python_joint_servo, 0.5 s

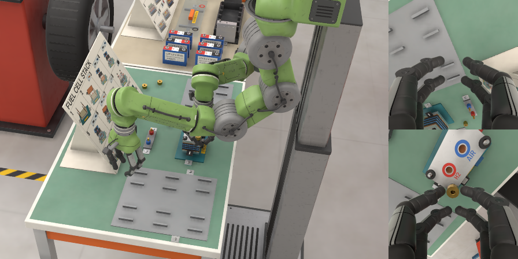R joints -63 -22 52 81 122 145 -30, 239 115 92, 0 -1 -100, -82 -58 0, 23, tips 18 -20 146, 18 19 146, -18 10 143, -18 -10 143. L joints 15 -20 58 74 124 142 -95, 444 296 107, 2 1 -100, 91 -42 2, 28, tips 18 22 147, 18 -22 147, -18 -22 147, -18 22 146. Torso joints 826. Base. Camera 117 1385 1296, 8 -73 -67, -99 -16 5
right.servo_j([-1.105, -0.386, 0.915, 1.413, 2.125, 2.537, -0.525])
right.gripper.move(0.023)
right.move_thumb(0.018, -0.020, 0.146)
right.move_index(0.018, 0.019, 0.146)
right.move_middle(-0.018, 0.010, 0.143)
right.move_ring(-0.018, -0.010, 0.143)
left.servo_j([0.258, -0.354, 1.006, 1.297, 2.162, 2.486, -1.666])
left.gripper.move(0.028)
left.move_thumb(0.018, 0.022, 0.147)
left.move_index(0.018, -0.022, 0.147)
left.move_middle(-0.018, -0.022, 0.147)
left.move_ring(-0.018, 0.022, 0.146)
torso.move(0.826)
base.move(0.000, 0.000, 0.000)

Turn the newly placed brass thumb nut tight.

right.servo_j([-1.096, -0.570, 1.127, 1.327, 2.224, 2.411, -1.563])
right.move_thumb(0.018, -0.019, 0.146)
right.move_index(0.018, 0.020, 0.147)
right.move_middle(-0.018, 0.019, 0.146)
right.move_ring(-0.018, -0.019, 0.146)
left.servo_j([0.257, -0.353, 1.006, 1.296, 2.162, 2.485, -1.666])
left.move_middle(-0.018, -0.022, 0.146)
